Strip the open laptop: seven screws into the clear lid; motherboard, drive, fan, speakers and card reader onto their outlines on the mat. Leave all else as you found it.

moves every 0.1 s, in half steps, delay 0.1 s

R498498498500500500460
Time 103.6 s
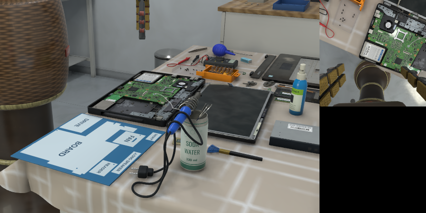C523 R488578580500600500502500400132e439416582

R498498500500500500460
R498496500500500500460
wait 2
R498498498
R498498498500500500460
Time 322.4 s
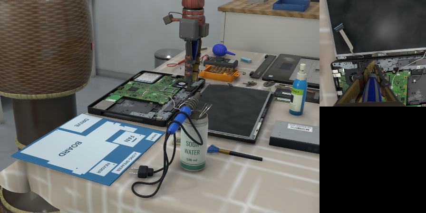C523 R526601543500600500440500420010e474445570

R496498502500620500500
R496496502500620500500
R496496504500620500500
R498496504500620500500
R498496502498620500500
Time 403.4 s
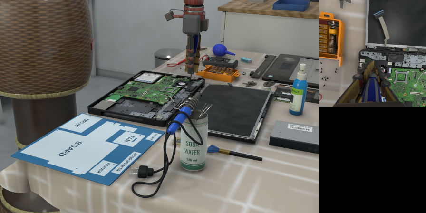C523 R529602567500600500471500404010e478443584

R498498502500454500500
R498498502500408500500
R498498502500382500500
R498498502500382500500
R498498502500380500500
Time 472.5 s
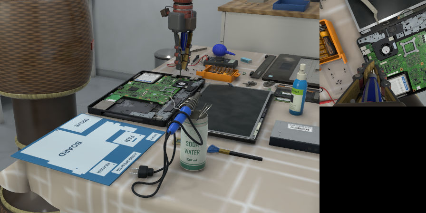C523 R521603577500600500418500442010e476440589

R496496500498620500500
R496496500498620498500
R496498502498620498500
R498496502500620500500
R496496502500620500500
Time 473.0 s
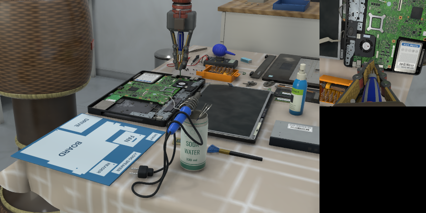C523 R520603577500600499405500532010e475440589

R498498502500620500500
R496500504500612500500
R498500502500574500500
hold
R498498500
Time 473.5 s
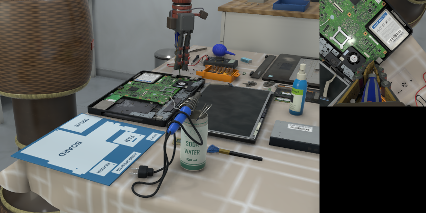C523 R520603578500600500462500592010e475440589

R498498500500492500500
R498498500500454500500
R498498500500412500500
R498498500500386500500
R498498500500380500500
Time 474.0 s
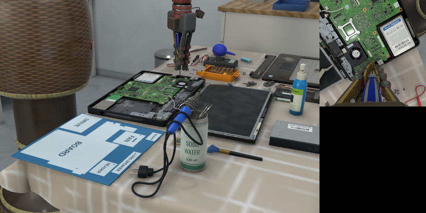C523 R520603577500600500429500570010e476440589

R498498500500380500500
R500498498500380500500
R500498500502380500500
R500498500502388500500
R500498500500428500500
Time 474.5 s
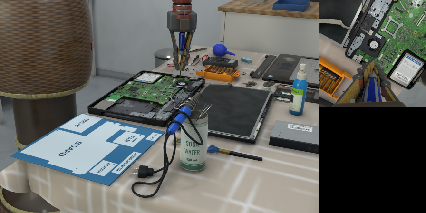C523 R521603577500600500404500473010e476440589

R498498500500470500500
hold
hold
hold
hold
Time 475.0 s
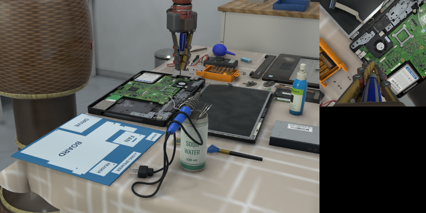C523 R521603577500600500412500453010e476440589

hold
R500498500500454500500
R500498500500406500500
R502498500500382500500
R500498502500382500500
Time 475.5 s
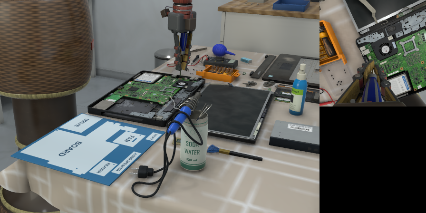C523 R521603577500600500438500422010e476440589

R500498502500380500500
R500498502500380498500
R500498502500380498500
R500498502500388500500
R498498502500426500500
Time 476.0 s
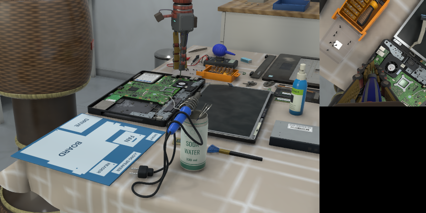C523 R521603578500600500536499407010e476440590

hold
hold
R498498500500500500500
hold
hold
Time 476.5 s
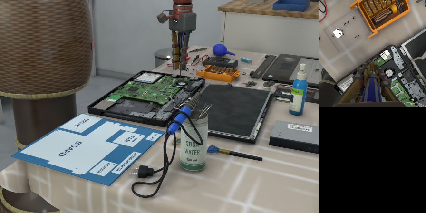C523 R521603578500600500556500417010e476440590

hold
hold
R498498502500454500500
R498498502500406500500
R496498502500382500500
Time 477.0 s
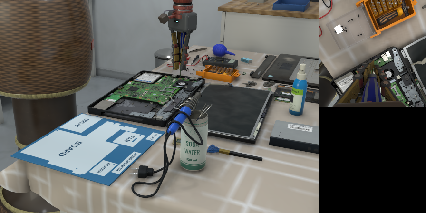C523 R521603578500600500572500430010e476440590

R496498502500382500500
R496498502500380500500
R496498502500380500500
R496498500500380500500
R496498500500388500500
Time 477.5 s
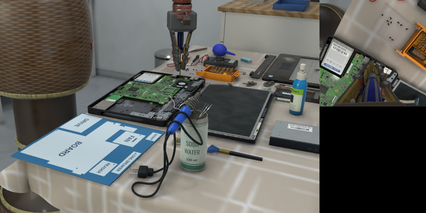C523 R521603578500600499593500537010e476440590

R496498500500426500500
R498498500
hold
hold
R498498500500500500500
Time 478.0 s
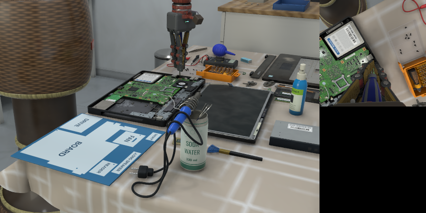C523 R520603578500600499577500564010e476440590

hold
hold
R498496500
R500494500500514500500
R500494500500556500500
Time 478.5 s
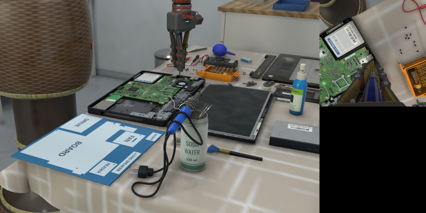C523 R520603578500600499577500564010e476440590

R502494500500596500500
R500496500500616500500
R500496500500618500500
R500496500500618500500
R500496500500620500500
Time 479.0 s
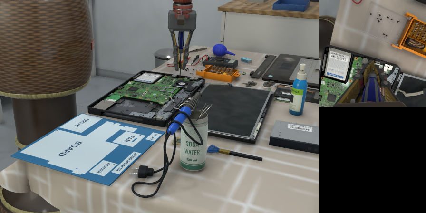C523 R521603578500600500599500484010e476440590

R500496500500620500500
R500498498500620500500
R498498498498620500500
R498496498498620500500
R498496500500620500500
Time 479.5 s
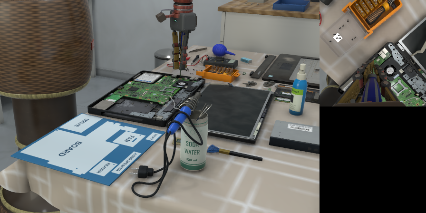C523 R521603578500600499525500403010e476440590

R498496500500620500500
R496498498500620500500
R498496498498620500500
R498496500498620498500
R498496500500620498500
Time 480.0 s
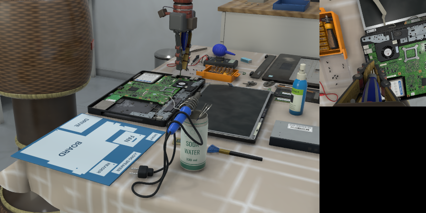C523 R521603577500600500436499423010e476440589

R496496500500620500500
R496496500500620500500
R496498502500618500500
R496498502500618500500
R496496502500620500500
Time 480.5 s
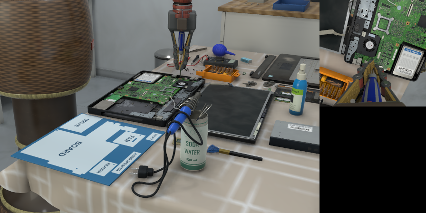C523 R521603577500600500403500526010e475440589

R498496502498620500500
R498498502498620500500
R498500502498606500500
R498500502500564500500
R498498502500524500500
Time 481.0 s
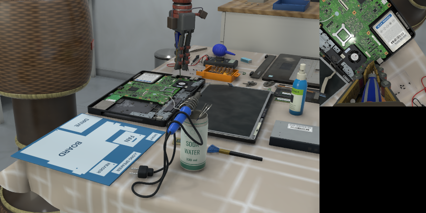C523 R520603578500600500458500591010e475440590

R498498500
R498500500500486498500
R498498500500444498500
R498498500500404500500
R498498498500384502500
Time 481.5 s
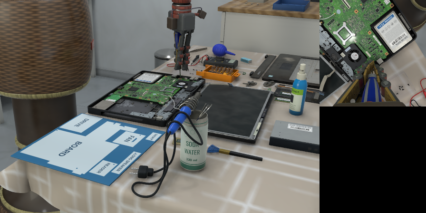C523 R520603578501600500441501581010e475440589

R498498498500380500500
R498498498500380500500
R498498500500380500500
R500498500500380500500
R502496500502394500500
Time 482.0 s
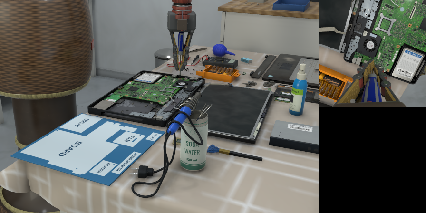C523 R521603577500600499402500479010e476440589

R500496500500438500500
R498496500500478500500
hold
hold
R474480497500516500500
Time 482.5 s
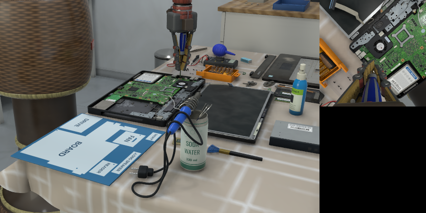C523 R521603577500600500412500453010e476440589

R445464489500536500500
R407468481500560500500
R383484477500576500500
R369498475500584502500
R373498475500584502500
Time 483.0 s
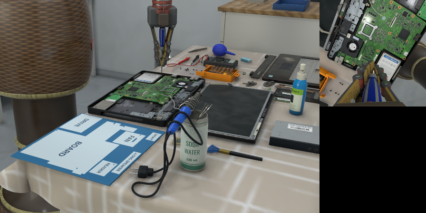C523 R501599574501600500400501496010e466433587

R387500478500576502500
R407502483498564502500
R441512489498540502500
R470522496500520502500
R492518500
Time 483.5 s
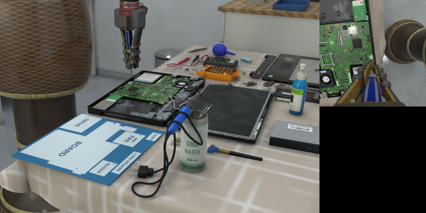C523 R478601569500600500412500548010e458431580

hold
hold
hold
hold
R498500500
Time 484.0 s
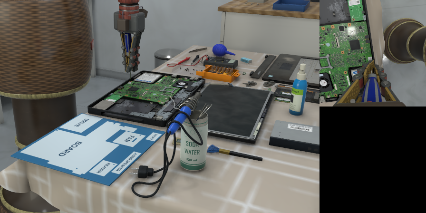C523 R478603569500600500412500548010e458432579

R500504498498500498500
R498504498
R498502500
hold
R498500502
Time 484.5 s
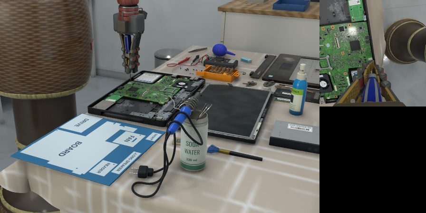C523 R478604569501600499412501548010e459433579

hold
hold
hold
hold
R496506502
